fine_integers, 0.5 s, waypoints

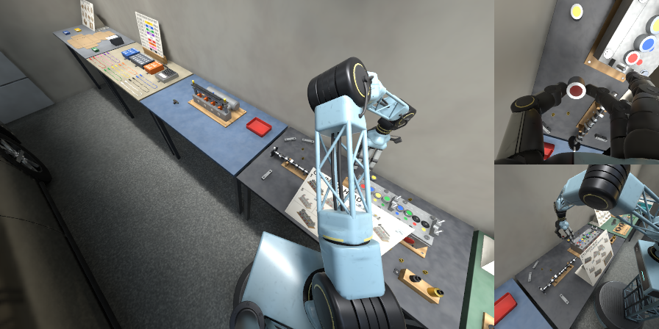R 767 -135 197, 1 1 -100, -100 -2 -1, 29, tips 0 -28 176, 30 96 176, 0 24 178, -30 98 175. Base. Camera 8 229 937, 54 20 -82, 35 -94 0
76737,-13519,19750,-22359,21896,-68,2886,0,-2781,17570,3034,9565,17584,0,2434,17783,-3034,9815,17532,0,0,0

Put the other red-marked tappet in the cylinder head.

64852,-28931,23017,-19714,24436,13,1414,0,-1908,17312,3034,9547,17595,0,1038,17280,-3034,9836,17529,-10,0,0
